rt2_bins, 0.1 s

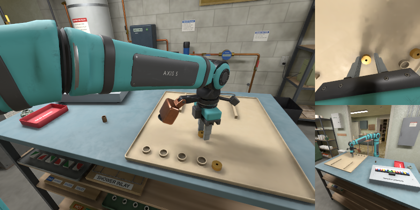R 610 -134 908, 0 0 -100, -68 -73 0, 38. Base. Camera 191 -280 1268, 66 57 -49, 63 -78 -6

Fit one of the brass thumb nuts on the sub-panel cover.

0 128 128 128 128 128 128 167 128 128 128
